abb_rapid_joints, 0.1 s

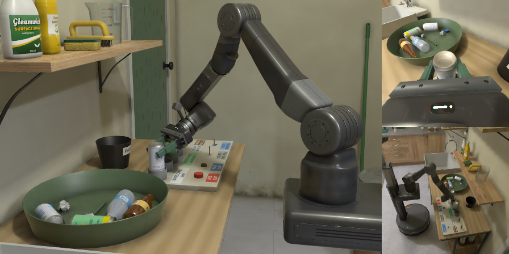R joints 39 58 75 72 73 -130, 589 -189 113, 59 70 -41, 77 -64 1, 51. Torso joints 458. Base. Camera 189 1131 538, 20 -95 -24, -98 -21 -1
MoveAbsJ [38.7,57.5,75.0,72.5,73.0,-130.1], vmax, fine, tool0;
g_MoveTo 50.6;
Set_torso [458.2];
Set_base [0.0,0.0,0.0];

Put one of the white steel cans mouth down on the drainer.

MoveAbsJ [38.7,59.0,74.8,72.9,72.6,-131.3], vmax, fine, tool0;
g_MoveTo 47.4;
Set_base [0.0,-0.1,0.0];
